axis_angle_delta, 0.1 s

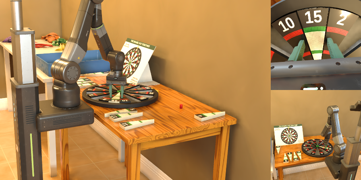R 367 29 48, 0 0 -100, -81 59 0, 54. Base. Camera -553 -1919 700, 45 85 -28, 88 -47 2

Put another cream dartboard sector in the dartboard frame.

position: 0.1 0.0 0.4; rotation: 0.18 -0.90 0.39 0.1
